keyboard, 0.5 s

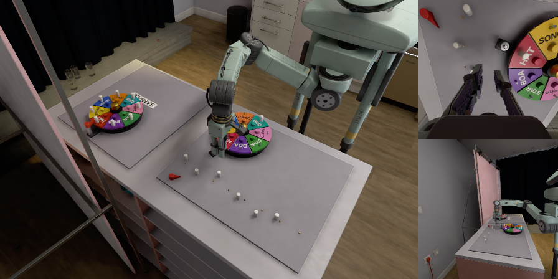R 34 750 673, 0 100 0, 54 0 84, 24. Base. Camera 855, -1 72 69, 100 1 0

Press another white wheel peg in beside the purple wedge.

> a5 f30 s42
